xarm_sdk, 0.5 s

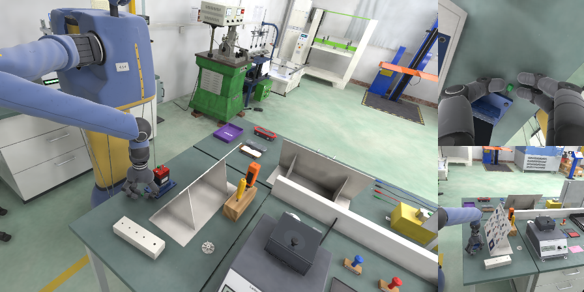R 624 -335 8, -1 0 -100, -87 -49 1, 20, tips 0 -22 158, 15 21 160, -15 21 160. Base. Camera 1223 -786 826, -40 72 -57, 80 57 15
arm.set_servo_cartesian([623.6, -334.8, 8.0, 179.6, 0.2, -60.5])
arm.set_gripper_position(112)
arm.move_thumb(0.0, -21.8, 158.4)
arm.move_index(15.2, 20.9, 160.0)
arm.move_middle(-15.2, 20.6, 159.8)
base.move(0.0, 0.0, 0.0)

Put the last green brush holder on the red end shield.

arm.set_servo_cartesian([624.5, -334.8, 0.5, 179.6, 0.3, -60.5])
arm.set_gripper_position(113)
arm.move_thumb(0.0, -21.7, 158.4)
arm.move_index(15.2, 21.5, 160.1)
arm.move_middle(-15.2, 20.5, 159.9)
